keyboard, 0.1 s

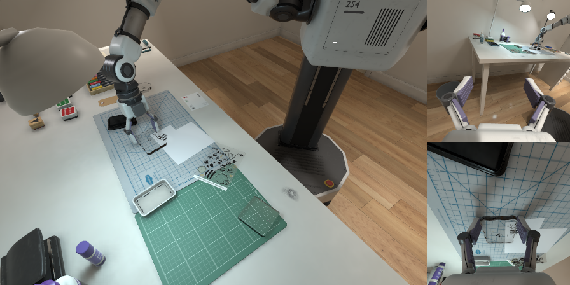R -232 514 518, 12 98 -15, 76 0 65, 69. L 713 443 150, -99 7 -13, -14 -14 98, 96. Camera 532, -1 73 68, 100 1 0

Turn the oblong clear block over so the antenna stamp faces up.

R> f1 i1 j1 x7
